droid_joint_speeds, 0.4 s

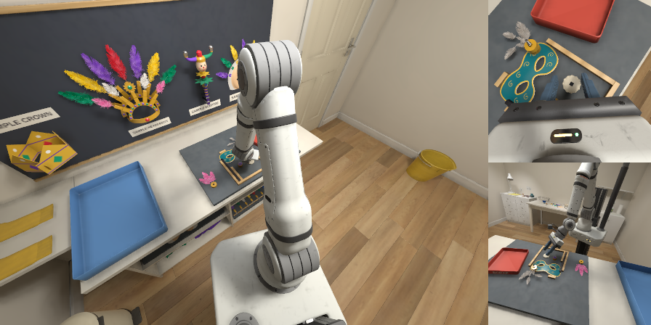R joints -4 29 133 -124 24 -26, 555 -37 65, 53 -30 -79, -48 -87 1, 45. Torso joints 481. Camera -1 132 708, 62 -15 -77, -24 -97 0

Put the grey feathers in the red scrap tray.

[0.15, -0.14, -0.23, 0.22, -0.54, -0.97, 0.59, 0.000]
